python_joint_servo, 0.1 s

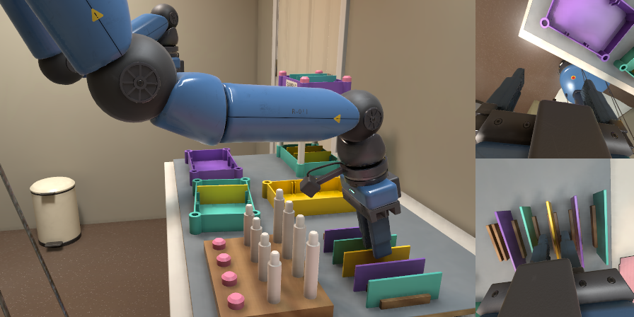R joints 5 21 64 -3 -70 12, 611 -272 68, 25 -7 -97, -29 -96 -1, 22. L joints 26 18 97 0 -115 -26, 487 412 217, 0 0 -100, 0 -100 0, 94. Torso joints 831. Base. Camera 138 -688 394, 44 85 -29, 89 -46 0
right.servo_j([0.086, 0.366, 1.114, -0.049, -1.226, 0.215])
right.gripper.move(0.022)
left.servo_j([0.450, 0.317, 1.684, 0.000, -2.001, -0.450])
left.gripper.move(0.094)
torso.move(0.831)
base.move(0.000, 0.000, 0.000)

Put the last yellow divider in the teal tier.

right.servo_j([0.085, 0.378, 1.048, -0.050, -1.169, 0.219])
left.servo_j([0.450, 0.316, 1.685, 0.000, -2.002, -0.450])
